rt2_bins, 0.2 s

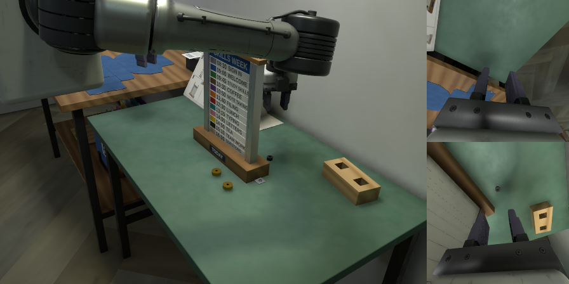R 573 -85 905, 0 0 -100, 92 -38 0, 39. L 356 308 958, 0 0 -100, -92 -38 0, 34. Camera -94 -813 1337, 46 73 -50, 85 -53 1

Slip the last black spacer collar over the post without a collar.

0 128 128 113 128 128 128 149 128 128 113 128 128 128 164
